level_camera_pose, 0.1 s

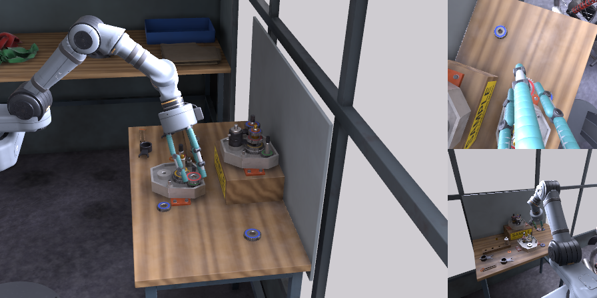R -61 887 1417, 32 88 -36, -35 -24 -90, 54. Base. Camera 1020, 1 49 87, 100 -2 0
R485722604532588464465476410054 B500500500

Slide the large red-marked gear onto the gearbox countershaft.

R480717615528587459454475415045
